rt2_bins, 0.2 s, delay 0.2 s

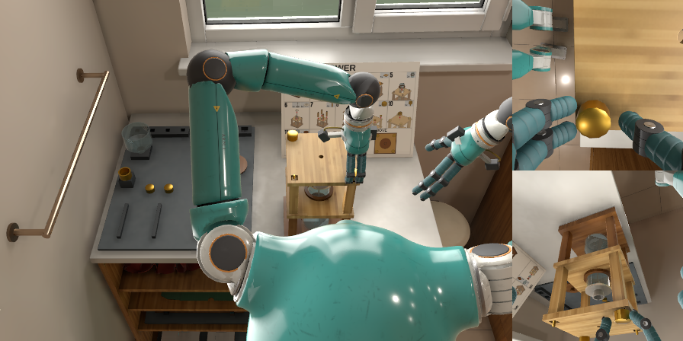R 328 -171 1134, 14 53 -84, -97 24 -1, 126, tips 0 -75 146, 12 74 147, -12 74 147. L 334 -8 1109, 1 -2 -100, 100 8 1, 33, tips 0 26 146, 12 -25 146, -12 -24 147. Base. Camera -471 95 1971, 67 10 -74, 11 -99 -4

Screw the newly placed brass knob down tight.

0 128 128 128 128 128 128 0 128 128 128 128 128 128 128 128 128 127 128 128 128 128 220 189 128 128 128 128 128 128 128 128 128 128 128 128
